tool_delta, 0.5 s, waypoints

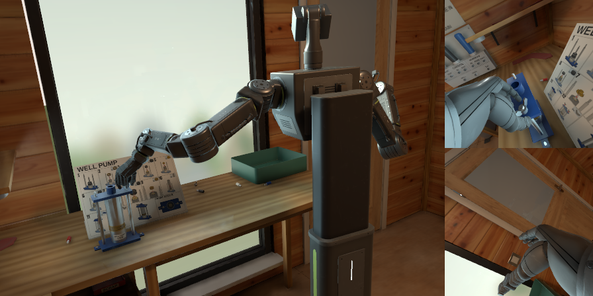R 607 184 1727, -87 -12 48, 46 16 87, 81, tips 13 -10 103, 18 89 104, 3 90 105, -11 90 102, -24 88 86. L -396 435 1201, -17 95 25, 81 -1 59, 21, tips 13 -16 104, 13 -62 105, 5 -37 62, -8 -33 55, -18 -34 49. Base. Camera 656, -2 26 97, 100 8 0

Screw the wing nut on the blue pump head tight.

L503500497490466564499t500500500m500500500r500500499l500500499
